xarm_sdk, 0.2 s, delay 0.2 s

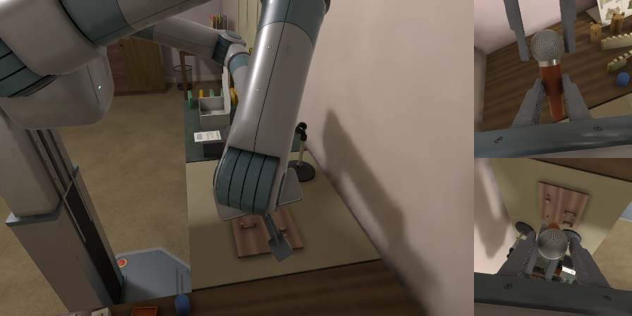R 452 -331 1082, 27 57 -78, -96 9 -27, 59. L 468 -294 1038, -9 -80 -59, -96 23 -16, 32. Base. Camera 320 -722 1494, 16 80 -58, 98 -20 0
right.set_servo_cartesian([451.9, -330.8, 1082.1, -161.1, 34.9, -84.1])
right.set_gripper_position(389)
left.set_servo_cartesian([468.1, -294.1, 1038.4, -164.6, -52.6, -115.6])
left.set_gripper_position(211)
base.move(0.0, 0.0, 0.0)

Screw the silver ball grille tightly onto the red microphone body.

right.set_servo_cartesian([446.5, -342.4, 1098.8, -161.1, 35.0, -84.2])
right.set_gripper_position(475)
left.set_servo_cartesian([468.5, -293.5, 1039.0, -164.6, -52.7, -115.6])
left.set_gripper_position(10)
base.move(0.0, -0.1, 0.0)
